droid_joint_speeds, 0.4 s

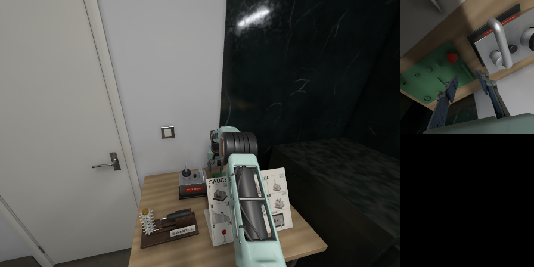R joints 12 55 2 62 -5 50 12, 726 -145 146, 23 -9 -97, 33 94 -1, 56. Torso joints 446. Base. Camera 10 115 755, 88 -20 -43, -22 -98 0

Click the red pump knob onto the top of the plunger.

[0.11, -0.03, -0.04, 0.49, 0.01, -0.48, 0.00, 0.59, 0.000, 0.000, 0.000, 0.000]
